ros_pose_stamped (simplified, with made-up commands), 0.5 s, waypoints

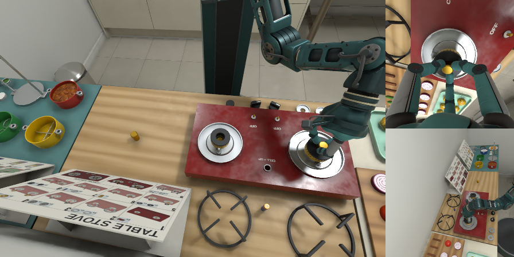R 571 154 123, 4 -1 -100, -90 43 -4, 18, tips 0 -20 152, 11 6 150, -17 10 152. Base. Camera 789 -173 654, -50 -4 -87, 7 99 -8
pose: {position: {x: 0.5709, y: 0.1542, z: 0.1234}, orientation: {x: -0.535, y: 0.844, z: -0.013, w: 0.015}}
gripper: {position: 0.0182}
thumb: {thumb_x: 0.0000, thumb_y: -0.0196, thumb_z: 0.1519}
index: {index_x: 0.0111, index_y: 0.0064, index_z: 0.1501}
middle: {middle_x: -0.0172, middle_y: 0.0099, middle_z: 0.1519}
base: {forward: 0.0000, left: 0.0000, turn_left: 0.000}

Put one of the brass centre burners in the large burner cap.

pose: {position: {x: 0.5710, y: 0.1539, z: 0.1212}, orientation: {x: -0.535, y: 0.844, z: -0.013, w: 0.016}}
gripper: {position: 0.0203}
thumb: {thumb_x: 0.0000, thumb_y: -0.0206, thumb_z: 0.1519}
index: {index_x: 0.0127, index_y: 0.0070, index_z: 0.1501}
middle: {middle_x: -0.0185, middle_y: 0.0106, middle_z: 0.1519}
